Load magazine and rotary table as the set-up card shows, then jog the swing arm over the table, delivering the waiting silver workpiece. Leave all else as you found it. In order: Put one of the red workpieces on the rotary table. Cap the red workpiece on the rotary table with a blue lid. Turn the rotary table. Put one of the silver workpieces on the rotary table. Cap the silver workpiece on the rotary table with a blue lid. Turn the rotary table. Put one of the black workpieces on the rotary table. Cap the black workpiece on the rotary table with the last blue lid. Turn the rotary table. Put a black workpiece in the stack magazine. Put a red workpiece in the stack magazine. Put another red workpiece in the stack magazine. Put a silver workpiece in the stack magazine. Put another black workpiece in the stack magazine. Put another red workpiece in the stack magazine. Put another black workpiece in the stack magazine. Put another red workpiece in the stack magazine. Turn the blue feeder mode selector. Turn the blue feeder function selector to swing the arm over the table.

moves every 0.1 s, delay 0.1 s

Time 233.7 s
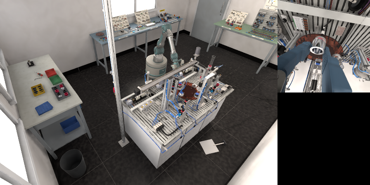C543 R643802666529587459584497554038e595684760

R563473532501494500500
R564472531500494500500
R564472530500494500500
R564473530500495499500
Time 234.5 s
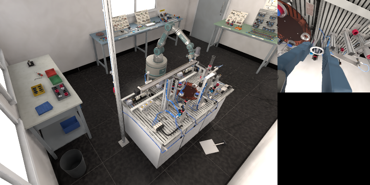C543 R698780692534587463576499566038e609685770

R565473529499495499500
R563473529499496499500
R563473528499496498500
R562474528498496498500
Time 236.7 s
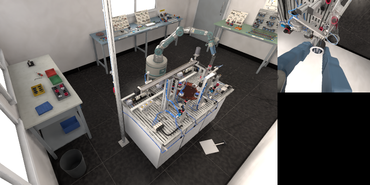C543 R760756720540584463567500575038e642701772

R515510513
R518514515501500499500
R516513514501500499500
R509512510501500499500
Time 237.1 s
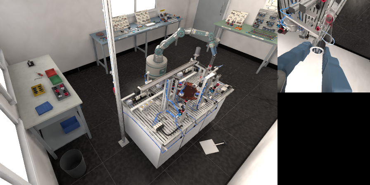C543 R767762726541584465567498574038e648706773

R503512505
R500509501
R499506500
R498504500
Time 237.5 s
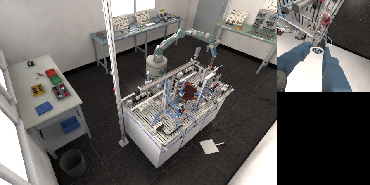C543 R769767727541584465567498574038e649707773

R498504501
hold
R498499500
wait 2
R498499500500500500510
hold
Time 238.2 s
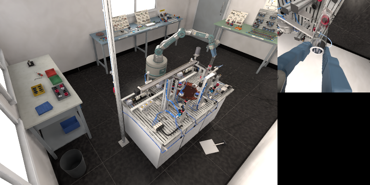C543 R769768727542584465567498574038e649707773

hold
hold
hold
hold
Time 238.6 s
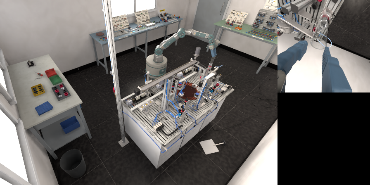C543 R769768727542584465567498574048e649707773

hold
R498497500
R498489501500500500497
R497480504
R488479515
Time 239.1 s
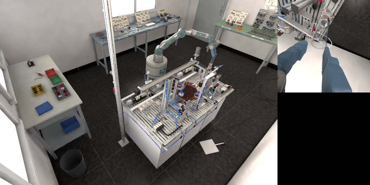C543 R769765727541584466567498574048e649706773

R478484525501501499504
R472488526503505499500
R472492519506511499500
R477497508510516498500
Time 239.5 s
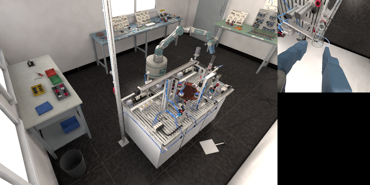C543 R760759737541585466571495571051e639697778

R481499499512520497500
R481498494514525497500
R479497494516528497500
R478497494516528497500
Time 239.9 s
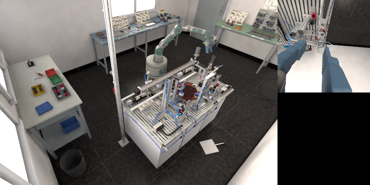C543 R752759736534589470589480541051e636696777

R478498494515528497500
R479498494514529498500
R479498494514529498500
R479498494514529498500
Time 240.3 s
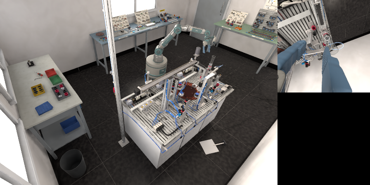C543 R743759733526594478596472494051e634695774

R478497494514530499500
R478497495514530500500
R478497494513529500500
R478497494513529500500
